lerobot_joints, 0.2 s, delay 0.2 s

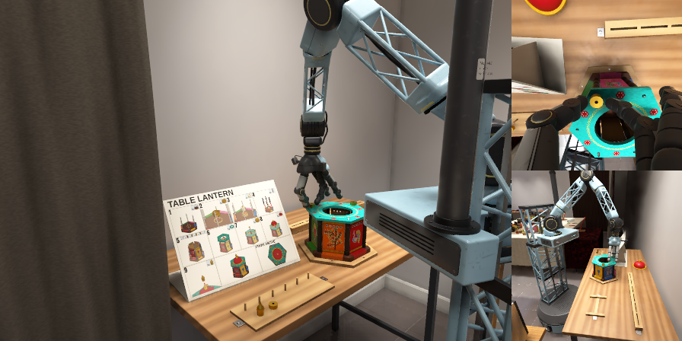R joints -50 42 -42 116 44 40 50, 621 165 983, 0 0 -100, 32 -95 0, 30, tips 0 -28 176, 30 111 168, 0 25 178, -30 114 166. Torso joints 603. Base. Camera -551 699 1377, 94 -26 -21, -27 -96 -2
{"j1.pos": -49.7, "j2.pos": 41.7, "j3.pos": -42.3, "j4.pos": 115.6, "j5.pos": 43.9, "j6.pos": 40.0, "j7.pos": 50.3, "grip.pos": 20, "thumb_x.pos": 0.0, "thumb_y.pos": -27.6, "thumb_z.pos": 176.0, "index_x.pos": 30.3, "index_y.pos": 110.7, "index_z.pos": 168.0, "middle_x.pos": 0.0, "middle_y.pos": 25.4, "middle_z.pos": 177.6, "ring_x.pos": -30.3, "ring_y.pos": 114.4, "ring_z.pos": 165.6, "t1.pos": 602.8, "forward.pos": 0.0, "left.pos": 0.0, "turn_left.pos": 0.0}

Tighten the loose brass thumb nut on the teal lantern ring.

{"j1.pos": -41.4, "j2.pos": 37.4, "j3.pos": -31.1, "j4.pos": 115.9, "j5.pos": 32.7, "j6.pos": 35.2, "j7.pos": 11.5, "grip.pos": 20, "thumb_x.pos": 0.0, "thumb_y.pos": -28.2, "thumb_z.pos": 175.9, "index_x.pos": 30.3, "index_y.pos": 124.0, "index_z.pos": 158.2, "middle_x.pos": 0.0, "middle_y.pos": 25.5, "middle_z.pos": 177.5, "ring_x.pos": -30.3, "ring_y.pos": 123.9, "ring_z.pos": 157.7, "t1.pos": 601.7, "forward.pos": 0.1, "left.pos": 0.0, "turn_left.pos": 0.0}
